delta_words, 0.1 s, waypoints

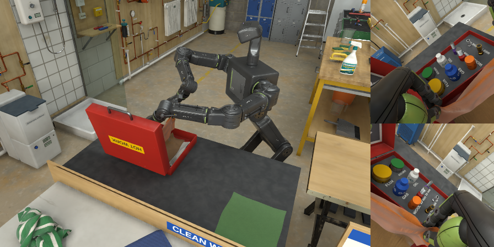R -76 810 1281, -1 100 -6, -94 1 33, 0, tips 13 35 125, 23 50 125, 6 51 125, -10 43 56, -22 42 51. L -155 808 1113, 5 100 7, 83 -1 -55, 0, tips 14 -37 123, 23 -49 125, 6 -51 123, -10 -43 56, -22 -42 51. Base. Camera 996, 0 56 83, 100 -1 0

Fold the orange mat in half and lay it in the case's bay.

R right 14 up 10 away 13 ccw 6 close 1t504523491i498490496m499491495r500500500l500500500 L right 29 up 10 away 6 ccw 6t503485495i497511496m500504498r500500500l501501500 B500500500
